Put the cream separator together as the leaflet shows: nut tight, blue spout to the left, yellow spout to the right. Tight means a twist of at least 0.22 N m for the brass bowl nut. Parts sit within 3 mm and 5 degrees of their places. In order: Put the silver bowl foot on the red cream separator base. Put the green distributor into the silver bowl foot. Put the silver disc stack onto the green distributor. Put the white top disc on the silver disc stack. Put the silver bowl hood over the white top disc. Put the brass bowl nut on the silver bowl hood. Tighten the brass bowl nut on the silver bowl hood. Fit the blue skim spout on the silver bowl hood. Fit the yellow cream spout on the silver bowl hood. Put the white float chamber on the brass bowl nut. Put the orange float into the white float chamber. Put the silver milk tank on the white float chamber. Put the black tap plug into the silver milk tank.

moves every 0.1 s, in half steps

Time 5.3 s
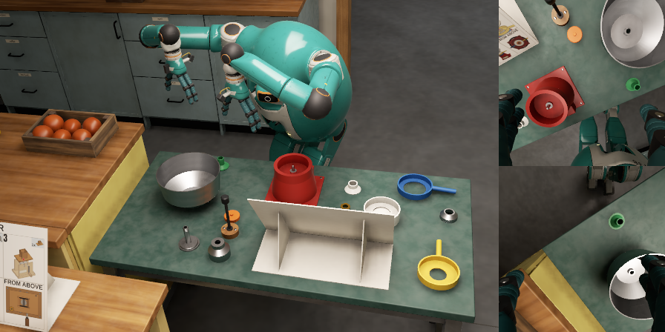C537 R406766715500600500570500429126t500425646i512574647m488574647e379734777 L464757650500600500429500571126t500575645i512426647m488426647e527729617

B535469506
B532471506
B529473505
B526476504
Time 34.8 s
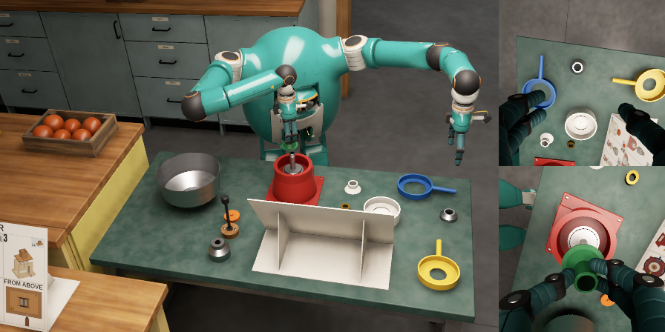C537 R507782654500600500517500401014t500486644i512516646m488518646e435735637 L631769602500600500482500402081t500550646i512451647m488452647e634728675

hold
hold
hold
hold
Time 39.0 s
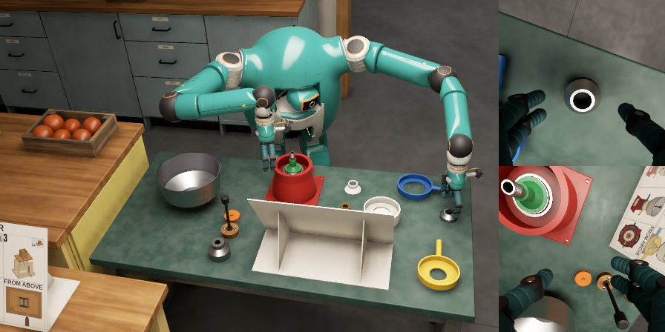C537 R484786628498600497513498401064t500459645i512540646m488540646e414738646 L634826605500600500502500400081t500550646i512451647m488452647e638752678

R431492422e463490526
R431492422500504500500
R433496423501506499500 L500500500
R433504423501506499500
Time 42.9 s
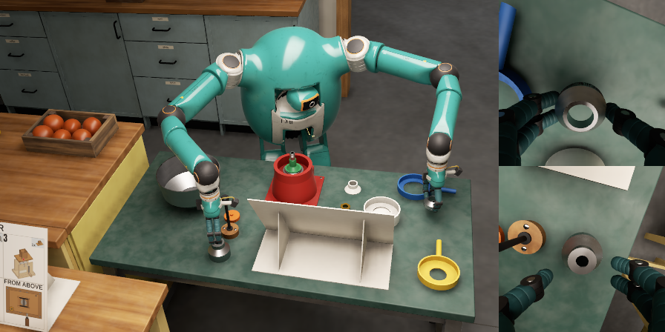C537 R442816580500600500502500400065t500459645i512540646m488540646e411751647 L617825611500600500503500400047t500532645i512468646m488468646e639750679

L408458533500496500500
L408462536
L407462535501496501500
L406464536501496501500
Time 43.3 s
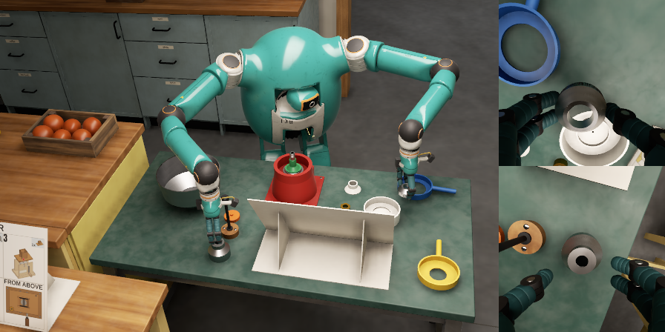C537 R442816580500600500502500400065t500459645i512540646m488540646e411751647 L597816619501600500506500400047t500532645i512468646m488468646e639747679

L404464535500496503500
L406464536501494501500e480486475
L406466536500494500500e473486468
L406466536500496500500e469490464
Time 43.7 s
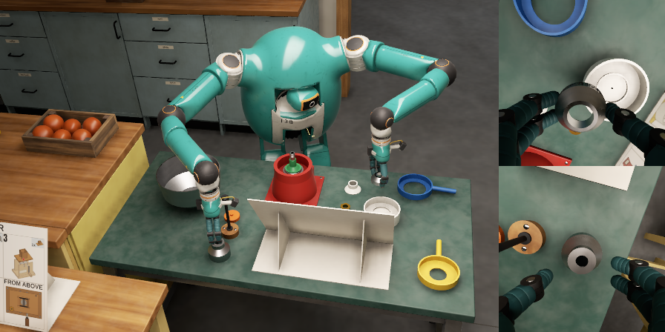C537 R442816580500600500502500400065t500459645i512540646m488540646e411751647 L576809627501600500510499400047t500532645i512468646m488468646e635744674

L407466535501496501500
L404464535501496501500
L404464535501496501500
L406466536500494500500
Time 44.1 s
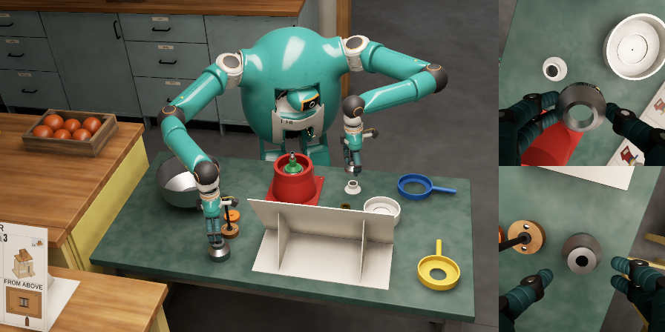C537 R442816580500600500502500400065t500459645i512540646m488540646e411751647 L558802634500600500512500401047t500532645i512468646m488468646e625743664

L406466536
L406466536500496500500
L406466536501496501500e423480458
L406468536501496501500e419476463
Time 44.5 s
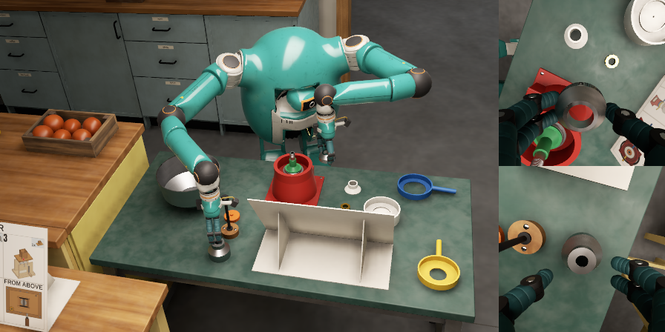C537 R442816580500600500502500400065t500459645i512540646m488540646e411751647 L534793643501600500516500401047t500532645i512468646m488468646e610739654

L403470536499496501500
L404474538
L410478535501498501500
L420488531501498501500
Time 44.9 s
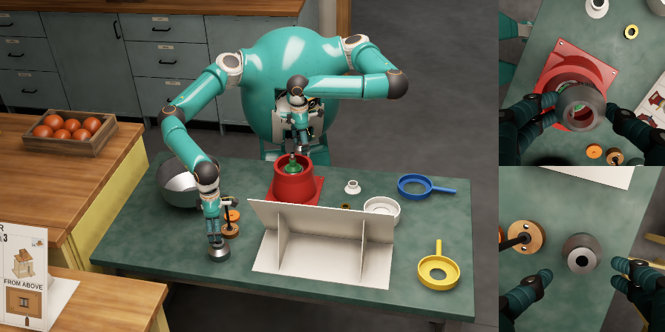C537 R442816580500600500502500400065t500459645i512540646m488540646e411751647 L514788651500600500518500402047t500532645i512468646m488468646e590735647

L445504522
L472518512
L490514504
hold
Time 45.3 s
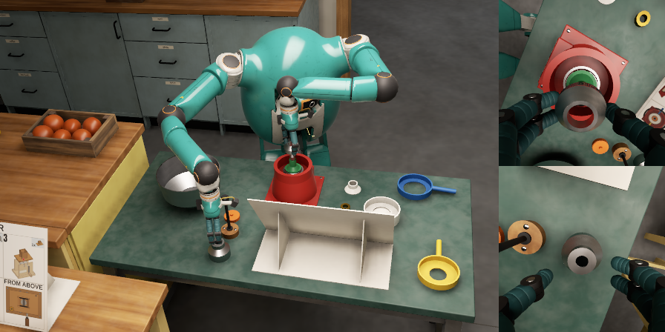C537 R442816580500600500502500400065t500459645i512540646m488540646e411751647 L508791653500600500518500402047t500532645i512468646m488468646e582736646

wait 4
L501502501
hold
hold
hold
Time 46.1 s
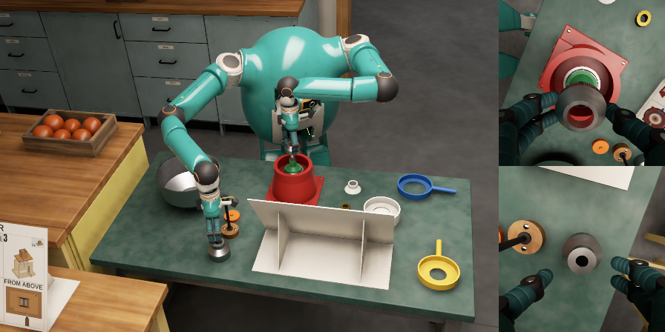C537 R442816580500600500502500400065t500459645i512540646m488540646e411751647 L508791654500600500518500402047t500532645i512468646m488468646e582736646

L500506497501498501500
L500516497504498501500
L500528497
L500536500
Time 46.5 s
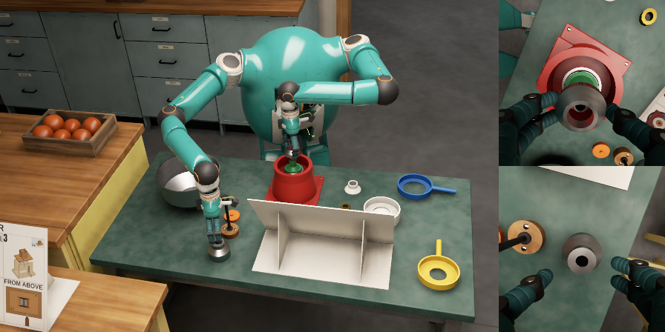C537 R442816580500600500502500400065t500459645i512540646m488540646e411751647 L508795653499600502519502402047t500532645i512468646m488468646e582739646

L499542501
L499544501
L500544500
L501544501
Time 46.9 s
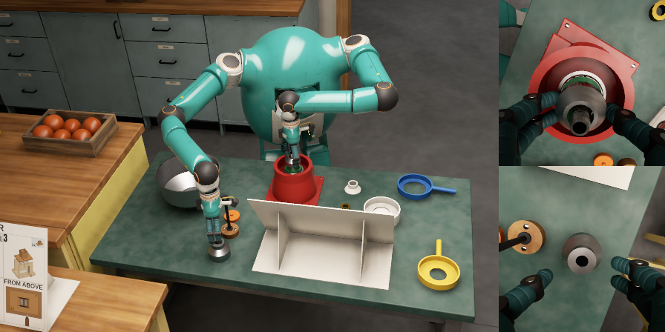C537 R442816580500600500502500400065t500459645i512540646m488540646e411751647 L508805653499600502519502402047t500532645i512468646m488468646e582745646

L500536500
L500528500
L500516500
hold
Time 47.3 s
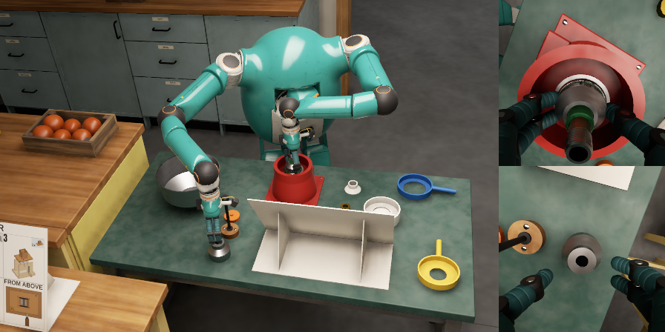C537 R442816580500600500502500400065t500459645i512540646m488540646e411751647 L508810653499600502519502402047t500532645i512468646m488468646e582748646

hold
L500500500t500480495i500517496m500517497
Lt500493499i500506499m500506499
L501498499t500501500i500499500m500499500
L501494499t500502500i500498500m500498500
L500478500t500503500i500497500m500497500
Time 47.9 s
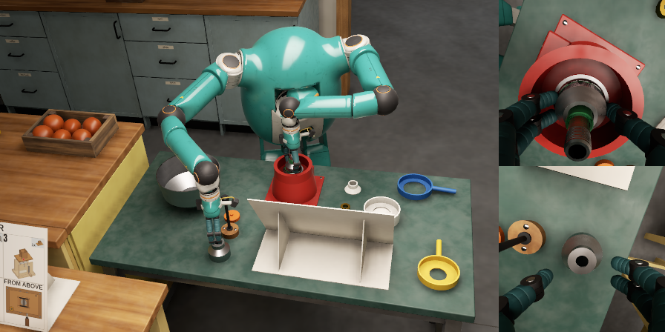C537 R442816580500600500502500400065t500459645i512540646m488540646e411751647 L508809653499600502519502402052t500535645i512466646m488466646e582748646

L500458500t500504500i500496500m500496500
L500442500t500506500i500495500m500495500
L507436499
L530454498
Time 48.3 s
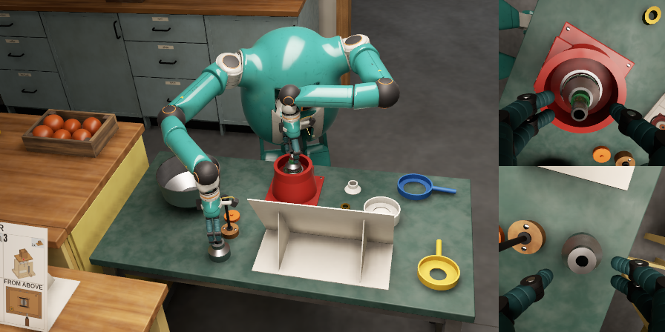C537 R442816580500600500502500400065t500459645i512540646m488540646e411751647 L509797653499600502519502402061t500540645i512462646m488461646e583741646

L557482497
L581512495
L595532495
L600544495499500499500
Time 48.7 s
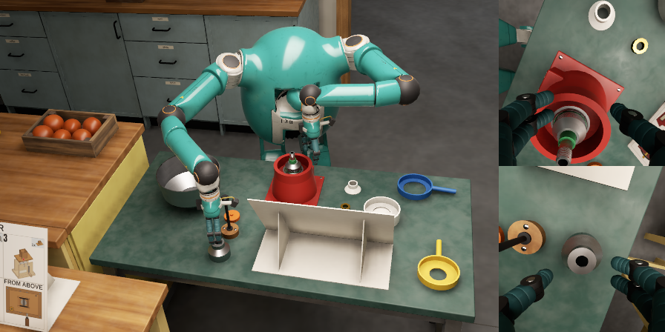C537 R442816580500600500502500400065t500459645i512540646m488540646e411751647 L528800652499600502519502402063t500541645i512461646m488461646e600742650

L599548496e597516541
L598552495e592514549
L595554495499502499500
L590556496
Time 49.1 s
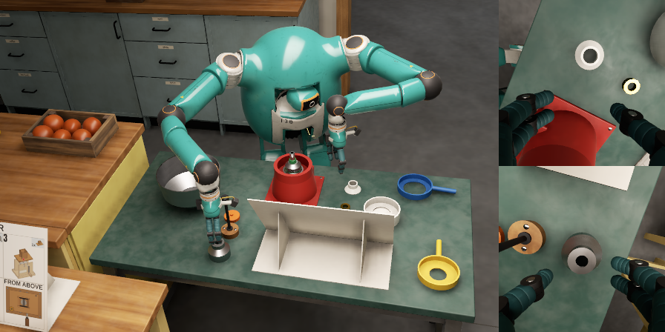C537 R442816580500600500502500400065t500459645i512540646m488540646e411751647 L549812651500600501518501402063t500541645i512461646m488461646e620746660

L585558496
L562552497
L537542500
L516522498
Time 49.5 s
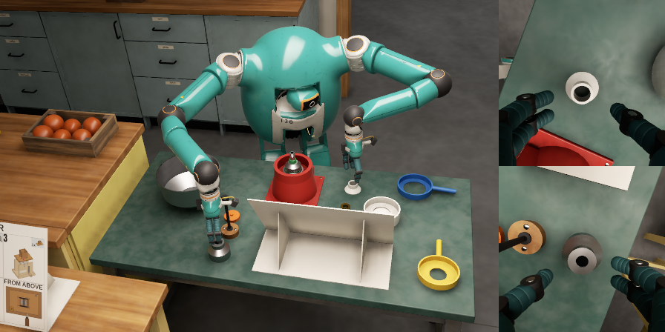C537 R442816580500600500502500400065t500459645i512540646m488540646e411751647 L561822650500600501518501402063t500541645i512461646m488461646e631751670

L504506499
L500500500
hold
L500504500t500496500i500504500m500504500
L497516500t500495500i500505500m500505500
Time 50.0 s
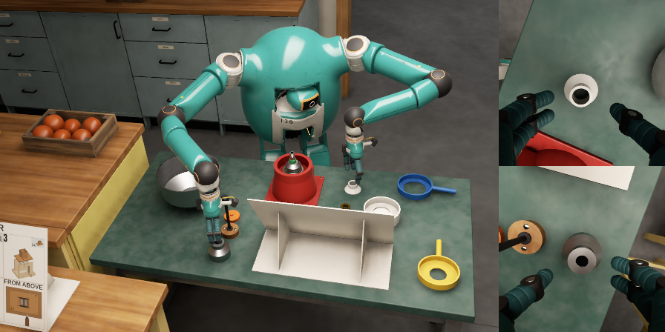C537 R442816580500600500502500400065t500459645i512540646m488540646e411751647 L561823650500600500519500402060t500539645i512462646m488462646e631751670

L496532499
L499542499t500495500i500505500m500505500
L500544500t500495500i500505500m500505500
L500536500m500505500
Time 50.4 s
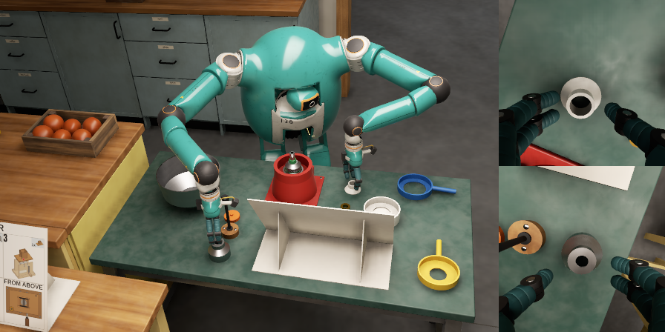C537 R442816580500600500502500400065t500459645i512540646m488540646e411751647 L560832650500600501519501402048t500533645i512468646m488468646e630756670

L500524500t500496500i500505500m500505500e497508497
L497512500t500496500i500504500m500505500
Lt500496500i500505500m500505500
Lt500496500i500504500m500505500
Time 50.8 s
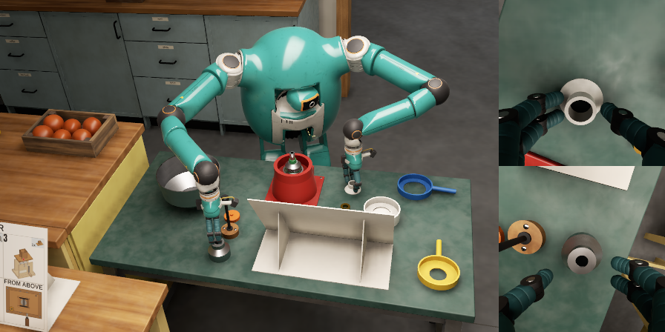C537 R442816580500600500502500400065t500459645i512540646m488540646e411751647 L560834650500600500519500402039t500529645i512473646m488473646e630758669

Lt500496500i500504500m500505500
Lt500496500i500504500m500505500
Lt500496500i500504500m500505500
Lt500496500i500504500m500505500
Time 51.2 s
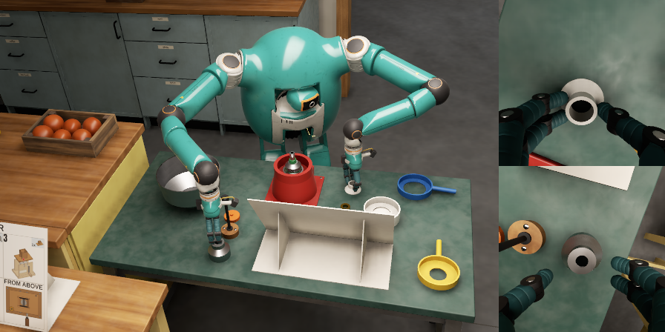C537 R442816580500600500502500400065t500459645i512540646m488540646e411751647 L560834650500600500519500402030t500525645i512477646m488478647e630758669

Lt500496500i500504500m500505500
Lt500501500i500504500m500499500
Lt500499500i500500501m500501500
Lt500490497i500506498m500508497
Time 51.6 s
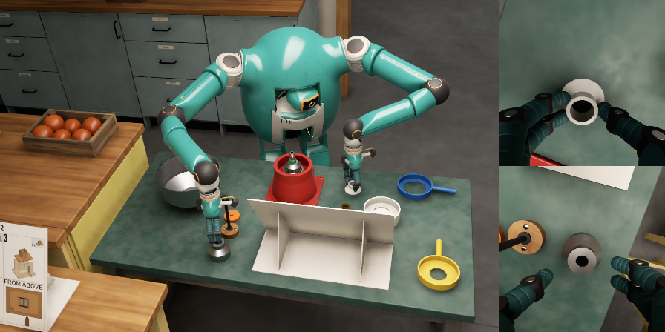C537 R442816580500600500502500400065t500459645i512540646m488540646e411751647 L560834650500600500519500402029t500525645i512479647m488479647e630758669

Lt500479492i500513495m500516494
L500496500t500483494i500512496m500513496
L500482500t500482493i500513495m500515495
L497462500i500514495
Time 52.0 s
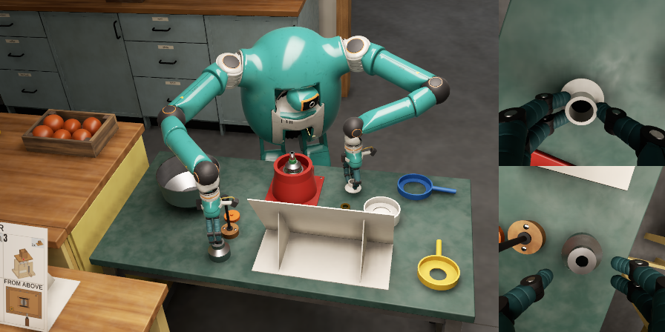C537 R442816580500600500502500400065t500459645i512540646m488540646e411751647 L560831650500600500519500402025t500522645i512480646m488481646e630757669

L483438500t500482493
L467422499t500481493m500515495
L451416502i500514495m500516495
L441418503t500480492m500516494e453458459
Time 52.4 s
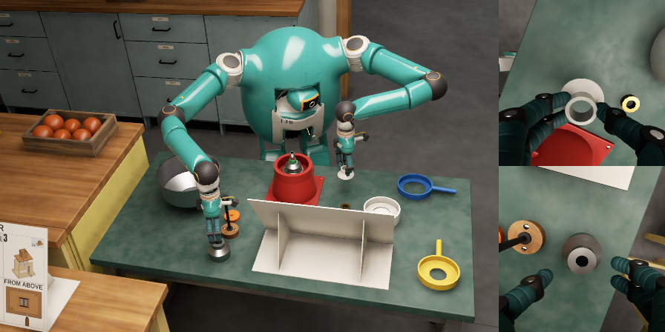C537 R442816580500600500502500400065t500459645i512540646m488540646e411751647 L552814651500600500518500402025t500522645i512480646m488481646e626750665

L435422504i500515494
L429424504t500479492m500517494
L425428505t500479491i500516494
L424430504m500518493
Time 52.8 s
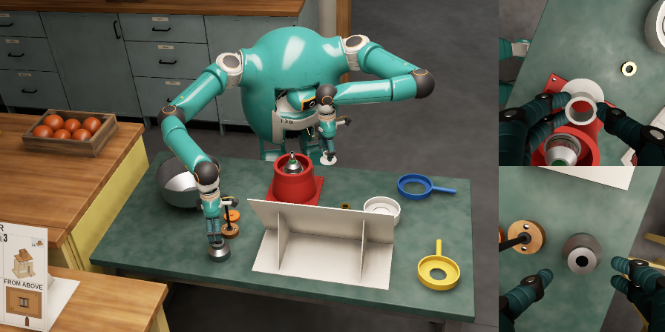C537 R442816580500600500502500400065t500459645i512540646m488540646e411751647 L536798652500600500518500402024t500522645i512480646m488481646e613741655

L422432505t500478491i500517494
L419434505
L418442504t500477490m500519493
L419452505i500518493
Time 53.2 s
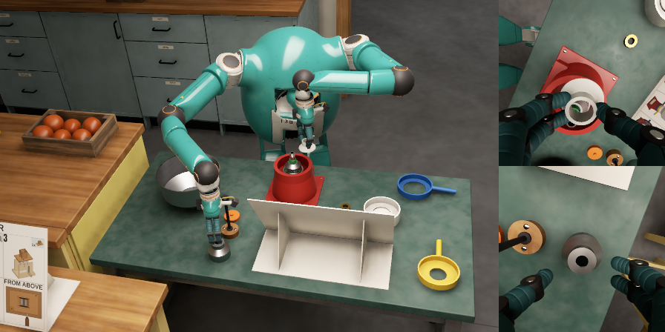C537 R442816580500600500502500400065t500459645i512540646m488540646e411751647 L519784653500600501518501402024t500522645i512480646m488481646e595733649

L431474505t500476490
L443498503499498501500t500476489i500519493m500520492
L467522502
L487534502
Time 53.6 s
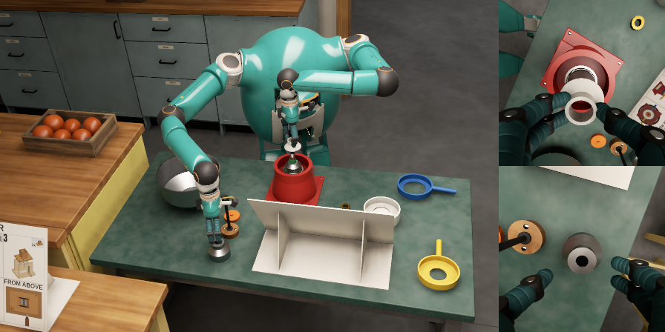C537 R442816580500600500502500400065t500459645i512540646m488540646e411751647 L508785653500600500519500402024t500522644i512480646m488481646e582732647

L497526500
hold
hold
hold
L500508497503500503500
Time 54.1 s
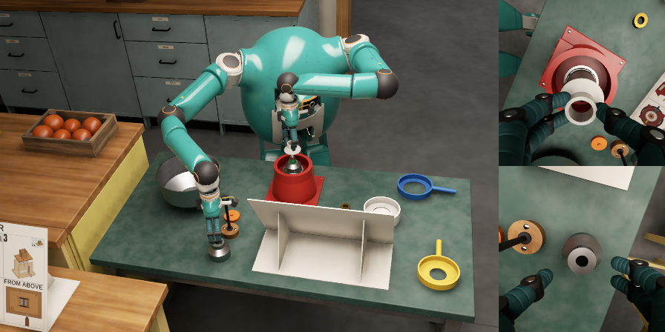C537 R442816580500600500502500400065t500459645i512540646m488540646e411751647 L508787653500600500519500402024t500522644i512480646m488481646e582734646

L500518497506500506500
L499528499
L500532500
L499534501
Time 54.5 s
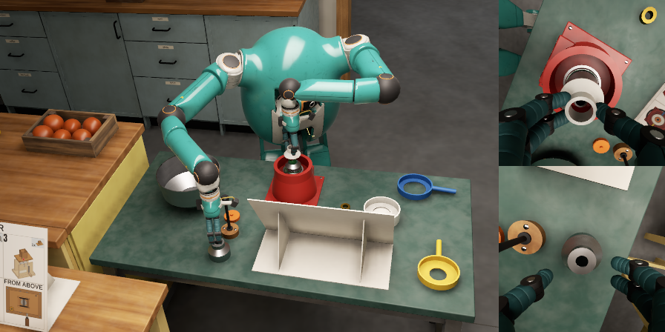C537 R442816580500600500502500400065t500459645i512540646m488540646e411751647 L508793653497600503519503402024t500522644i512480646m488481646e583738646

L500534500
L501536501
L501534501
L500528500
